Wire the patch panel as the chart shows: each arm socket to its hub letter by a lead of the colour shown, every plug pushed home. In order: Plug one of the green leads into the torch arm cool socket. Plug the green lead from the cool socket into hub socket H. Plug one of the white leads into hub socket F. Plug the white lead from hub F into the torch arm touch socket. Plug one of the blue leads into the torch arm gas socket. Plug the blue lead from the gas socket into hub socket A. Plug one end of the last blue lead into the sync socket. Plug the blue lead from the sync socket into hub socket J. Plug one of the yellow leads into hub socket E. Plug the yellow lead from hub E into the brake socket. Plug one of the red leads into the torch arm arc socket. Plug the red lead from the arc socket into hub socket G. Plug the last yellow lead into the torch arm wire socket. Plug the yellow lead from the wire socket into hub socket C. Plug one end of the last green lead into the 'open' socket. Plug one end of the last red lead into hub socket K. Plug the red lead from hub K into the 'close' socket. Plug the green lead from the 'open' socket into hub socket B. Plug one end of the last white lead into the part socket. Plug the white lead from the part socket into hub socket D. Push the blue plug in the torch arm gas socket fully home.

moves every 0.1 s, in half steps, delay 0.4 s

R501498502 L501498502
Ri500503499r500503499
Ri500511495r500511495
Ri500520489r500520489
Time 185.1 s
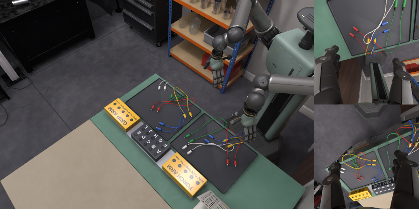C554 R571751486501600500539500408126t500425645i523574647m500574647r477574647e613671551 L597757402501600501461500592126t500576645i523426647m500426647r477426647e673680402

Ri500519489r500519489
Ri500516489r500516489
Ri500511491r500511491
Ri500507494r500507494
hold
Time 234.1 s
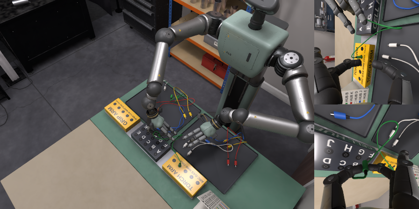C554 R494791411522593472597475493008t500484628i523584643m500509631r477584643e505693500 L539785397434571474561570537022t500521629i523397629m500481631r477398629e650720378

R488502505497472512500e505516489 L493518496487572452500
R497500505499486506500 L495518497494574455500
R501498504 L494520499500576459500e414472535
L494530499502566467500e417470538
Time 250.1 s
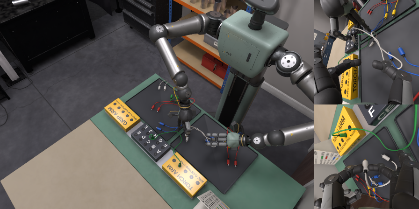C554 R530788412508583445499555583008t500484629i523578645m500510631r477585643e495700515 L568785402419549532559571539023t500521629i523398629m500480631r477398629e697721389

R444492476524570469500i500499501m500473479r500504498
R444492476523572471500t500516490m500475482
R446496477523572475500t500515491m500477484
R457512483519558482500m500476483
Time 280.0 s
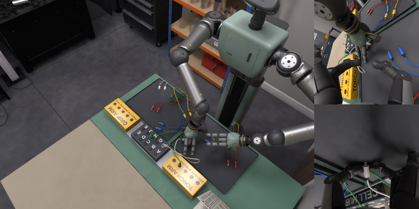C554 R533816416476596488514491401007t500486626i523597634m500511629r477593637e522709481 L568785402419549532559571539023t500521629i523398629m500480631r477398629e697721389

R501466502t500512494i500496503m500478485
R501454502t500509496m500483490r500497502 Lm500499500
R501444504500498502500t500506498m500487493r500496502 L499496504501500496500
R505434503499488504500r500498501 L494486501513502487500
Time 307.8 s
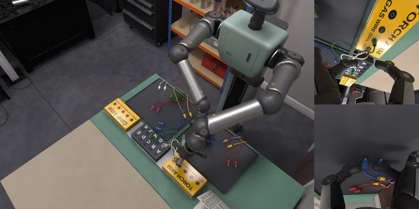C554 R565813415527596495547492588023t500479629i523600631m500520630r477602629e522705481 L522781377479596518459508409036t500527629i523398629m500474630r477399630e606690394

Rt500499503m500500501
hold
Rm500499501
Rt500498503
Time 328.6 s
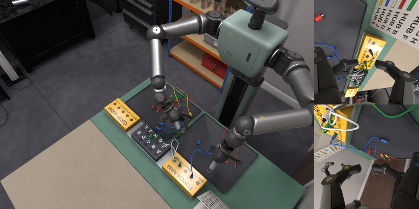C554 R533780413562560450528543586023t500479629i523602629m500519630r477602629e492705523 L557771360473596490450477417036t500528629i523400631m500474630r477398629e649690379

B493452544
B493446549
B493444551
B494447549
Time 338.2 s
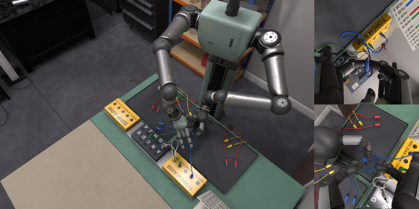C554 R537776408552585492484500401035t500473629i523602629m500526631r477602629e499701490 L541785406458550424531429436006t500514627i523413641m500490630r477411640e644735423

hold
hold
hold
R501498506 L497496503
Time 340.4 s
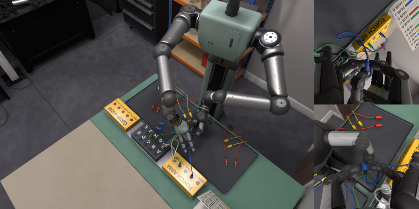C554 R540784408558581492485500401014t500482629i523602629m500513631r477602629e500708489 L540785406459549423531429437006t500514627i523413641m500490630r477411640e643736423

R501500506t500515491i500494505m500479484r500494505
Rt500519488i500494505m500473478
Rt500517489i500494505r500494505
Rt500518489i500494505m500472478r500494505
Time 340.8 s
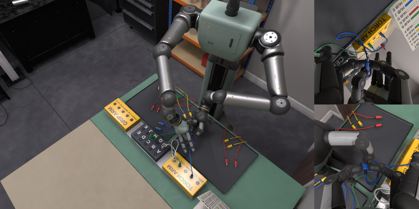C554 R540784408558581491485500401011t500482629i523602629m500511631r477602629e500708489 L540785406459549423531429437006t500514627i523413641m500490630r477411640e643736423

Ri500493505r500493505
Rt500518488i500493504m500472477r500493505
R501498504i500494504r500494504 Lt500487493m500523484
Ri500493504m500471476r500494504 Lt500495498m500509496
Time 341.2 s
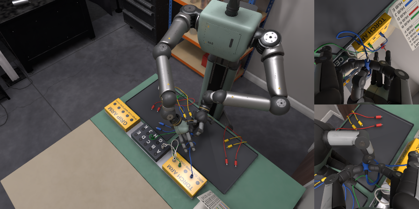C554 R540784408558581492485500401008t500485628i523595635m500510631r477596635e500708489 L540785407459549423531429437006t500514627i523413641m500490631r477411640e643736423

Rt500516489i500493504m500473478 Lt500501500m500501500
Rt500513492m500477484r500496502 Lm500500499
Rt500509494i500494503m500482488 Lt500501500m500500499
Rt500508495i500496502m500485490 Lt500501499m500500499
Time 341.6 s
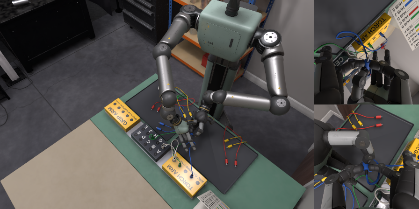C554 R540784408558581492485500401008t500485629i523587641m500511631r477588640e500708489 L540785406459549423531429437006t500514627i523413641m500490631r477411640e643736423

Rr500498501 Lt500503499m500498499
Ri500499500r500498501 Lt500507501i500495497m500492499r500496497
Lt500508502i500492494m500491499r500491493
Rt500509495m500484489 Lt500504502m500494500
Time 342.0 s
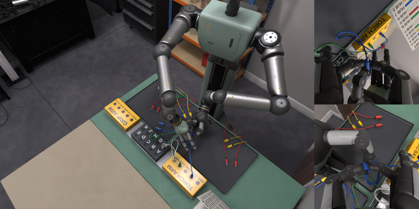C554 R540784408558581492485500401008t500485629i523580645m500510631r477583643e500708489 L540785407459549424531429437011t500516627i523413641m500488631r477411640e643736423

Rm500483489r500499500 Lt500501501i500492494m500499500r500494495
Lt500498500i500492493
Rt500510494m500482488r500499500 Lt500498500i500493494r500496497
Rr500497501 Lr500495496
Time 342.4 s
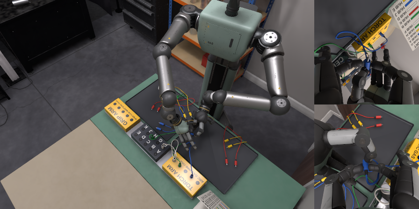C554 R540784408558581492485500401008t500485629i523578645m500510631r477581644e500708489 L540785406459549423531429437024t500522628i523408638m500481630r477408638e643736423

Rt500511494m500481487 Lr500490491
Li500496496r500492493
Rt500512493m500480487 L501496504
L506494510r500497498
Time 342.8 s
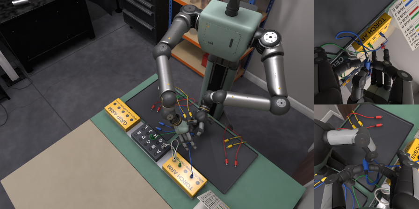C554 R540784408558581492485500401008t500485629i523578645m500510631r477580644e500708489 L540785406459549423531429437023t500521628i523401632m500481630r477406636e643736423

R499496506 L514490520r500496497
R490490508 L527482535r500498498
R478486507498498501500 L535478543500500500500
R469488501486488507500 L524484530r500499499
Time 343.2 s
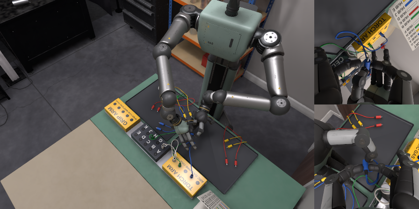C554 R540784408558581492485500401008t500485629i523578645m500510631r477578645e500708489 L541785407459549423531429437023t500521629i523400632m500481630r477400631e643737423

R461492491472476516500
R451494482459462523500
R444492478454454528500 L498498501
R442492478455452532500t500514491m500478484
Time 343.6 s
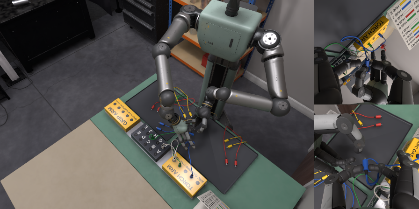C554 R536782408557581491487498401008t500485629i523578645m500510631r477578645e498706490 L546782413459550424531429437023t500521629i523401632m500481630r477399631e650748429

R442490478456450537500t500516490m500475482
R443490480458450537500t500517489m500473479
R442492478460448540500t500519487m500471476
R442492478465450543500
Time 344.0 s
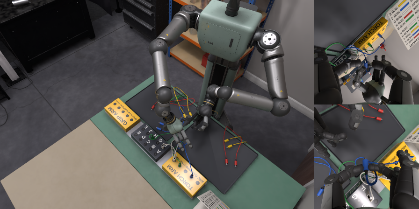C554 R525782403546587481520469407008t500485629i523578645m500510631r477578645e493701493 L546781414459550424531429437023t500521629i523401632m500481630r477399631e650747428

R442492478466450545500e503468503
R442494478470448546500
R444496478474450547500
R447508479477454546500e503510495
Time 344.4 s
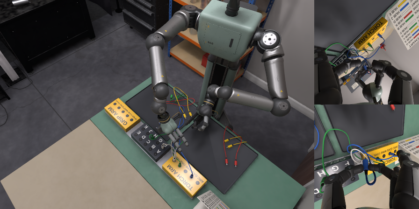C554 R511780397530590468563456436008t500485629i523578645m500510631r477578645e491695496 L547781414459549424531429437023t500521629i523401632m500481630r477399631e650747428

R451526482481458543500e499532494
R464550489489472530500e502546490
R481566495494484517500e507554487
R490556500496490509500t500518488i500499500m500472478e509554490
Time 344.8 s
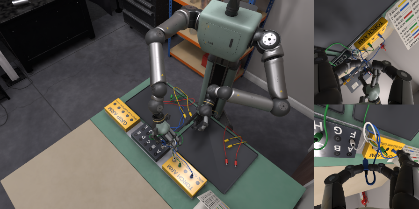C554 R498780391513589457594475475008t500485629i523578645m500510631r477578645e491691496 L547781414459550424531429437023t500521629i523401632m500481630r477399631e650747428

R496536501498494508500t500515491i500497501m500477484r500497501
R497516503t500511493i500495502m500481488r500495502
Rt500510494i500497501m500484490r500498501
Ri500499500
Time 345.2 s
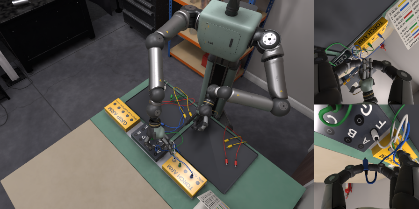C554 R491792388505588452600492496008t500485629i523578645m500510631r477578645e491700495 L546781414459550424531429437023t500521629i523401632m500481630r477399631e650747428

Rt500511494i500501500m500482489r500502499
Rt500513492i500502499m500478485r500502499
R498506508502500500500t500514492r500502499
R497512512504500501500t500514491m500477484
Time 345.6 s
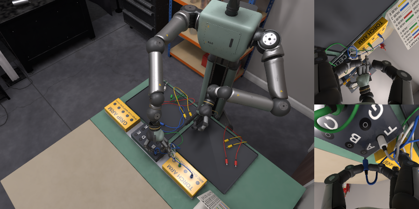C554 R491795388503588452600495497008t500485629i523576646m500510631r477575646e492702494 L547781414459549424531429437023t500521629i523401632m500481630r477399631e650747428

R498514510t500515491m500476483
R501512504t500517489m500474480r500501500
R501510502t500519487m500471477
R500508500m500470476
R500508502
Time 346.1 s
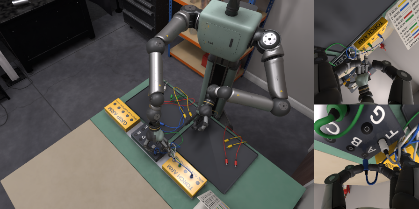C554 R490797389503588454600495497007t500485629i523578645m500510631r477577645e492703494 L547781414459550424531429437023t500521629i523401632m500481630r477399631e650747428

R501510504
hold
R499508504
hold
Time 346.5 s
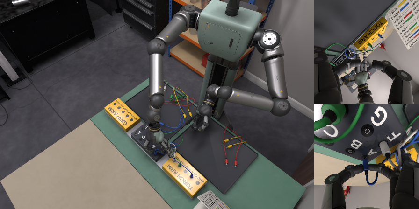C554 R490799389503588453600495497007t500485629i523578645m500510631r477578645e493705493 L547781414459549424531429437023t500521629i523401632m500481630r477399631e650747428

hold
R501514504
R501520504
R501524506
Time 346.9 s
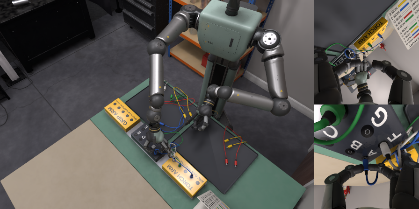C554 R490799389503588453600495497007t500485629i523578644m500510631r477578645e493705493 L547781414459549424531429437023t500521629i523401632m500481630r477399631e650747428

R501528506
R501528506
hold
R501512504
R501502504
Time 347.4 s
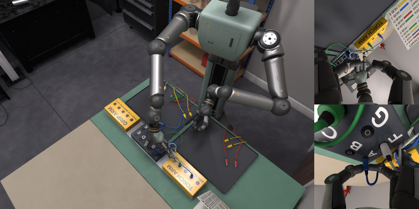C554 R490801389503588453600495497008t500485629i523579644m500510631r477578645e493707493 L547781414459549424531429437023t500521629i523401632m500481630r477399631e650747428

R501500504
hold
hold
Ri500499501m500471476
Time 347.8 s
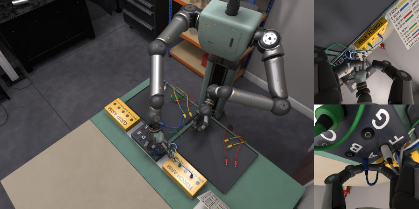C554 R490801389503588453600495497008t500485629i523579644m500510631r477578645e493707493 L547781414459549424531429437023t500521629i523401632m500481630r477399631e650747428

Rt500512491i500505498m500480484r500507497
Rt500499498i500512493m500499495r500515491
Rt500489501i500517489m500514499r500523485
Rt500486502i500515490m500517500r500520486
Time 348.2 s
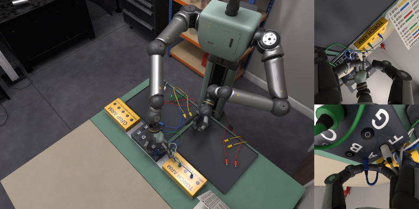C554 R490801389503588453600495497007t500485629i523579644m500510632r477578645e493706493 L547781414459550424531429437023t500521629i523401632m500481630r477399631e650747428

R501498504t500487502i500514490m500517501r500516487
Rt500493501i500510492m500512500r500514488
Rt500498500i500510491r500511489
Rt500500499r500510490
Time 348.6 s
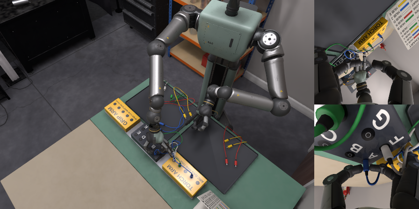C554 R490802389503589454600495497024t500478629i523595635m500520630r477595636e493706493 L546781414459550424531429437023t500521629i523401632m500481630r477399631e650747428

Rt500501499i500505495m500501500r500509491
Ri500502498m500499501
Rm500498501 Le491510504
Ri500499501m500497500r500505495 Le484516506
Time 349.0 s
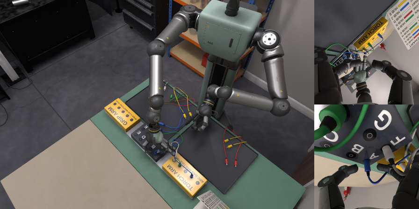C554 R490802389502589454600496496042t500472629i523606626m500531630r477603629e493706493 L546781414459550424531429437023t500521629i523401632m500481630r477399631e650747428

Ri500498502m500497500 Le482514508
Ri500497503m500497500r500504496 Le480514507
Ri500497503m500497500r500503497 L499496504e480516507
Ri500497503 L497498505502502499500e480514507
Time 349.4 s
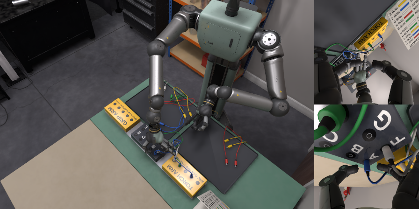C554 R490802389502589454600496496039t500472629i523607624m500530631r477605627e493706493 L547781414458550424531429437023t500521629i523401632m500481630r477399631e649749429

Rr500503497 L482502514510512494500e479502501
Ri500498502r500503497 L466506523519524490500e479488493
Ri500498502r500503497 L449508531527532484500e464480487
Rr500503497 L440510537532538479500e453454474
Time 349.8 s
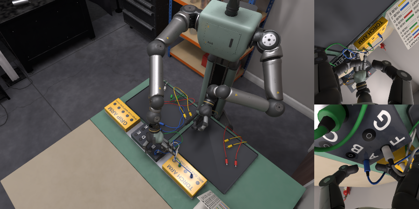C554 R490802389502589454600496497036t500473629i523604627m500526631r477604628e493706493 L546781414458550424531429436023t500521629i523401632m500481630r477399631e645753432

R501492506r500503497 L434510542534538477500e443424464
R501482513r500503497 L432512541535536475500e434414466
R501460521 L430512543535532473500e419414477
R503440530 L428514544536530472500e406414490
